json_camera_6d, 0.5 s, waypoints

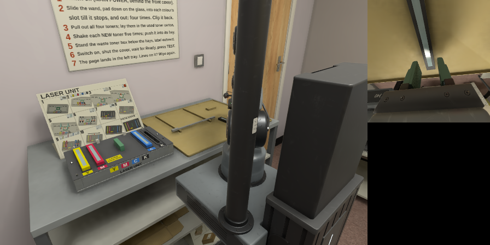R 286 -31 1125, 4 91 40, 79 -27 55, 38. Base. Camera 495, -4 -91 -40
{"arm": {"position": [0.286, -0.031, 1.125], "rotation": [-0.610, -0.299, 0.734, 0.792, -0.271, 0.547], "gripper": 0.038}, "base": [0.000, 0.000, 0.000]}

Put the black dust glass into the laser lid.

{"arm": {"position": [0.287, 0.002, 1.140], "rotation": [-0.610, -0.300, 0.734, 0.792, -0.273, 0.547], "gripper": 0.038}, "base": [0.000, 0.000, 0.000]}
